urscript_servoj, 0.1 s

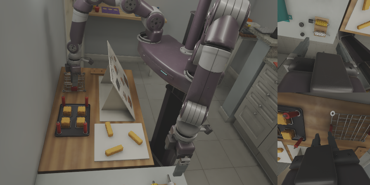R joints 19 61 9 99 16 10 -28, 442 -307 90, 5 3 -100, -11 -99 -4, 29. L joints 37 21 35 99 0 26 -61, 344 404 227, -1 0 -100, -40 -92 1, 94. Torso joints 899. Base. Camera 753 642 822, -51 -61 -61, -83 54 15
servoj([0.3274, 1.0658, 0.1505, 1.7211, 0.2808, 0.1705, -0.4951]) # right
rq_move(177) # right
servoj([0.6494, 0.3708, 0.6069, 1.7212, -0.0030, 0.4481, -1.0612]) # left
rq_move(0) # left
set_torso([0.899])
set_base([0.000, 0.000, 0.0000])

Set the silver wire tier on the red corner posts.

servoj([0.3566, 1.1209, 0.0964, 1.7022, 0.0641, 0.2141, -0.1588]) # right
servoj([0.6492, 0.3710, 0.6069, 1.7211, -0.0039, 0.4480, -1.0603]) # left
set_base([0.000, 0.000, 0.0001])
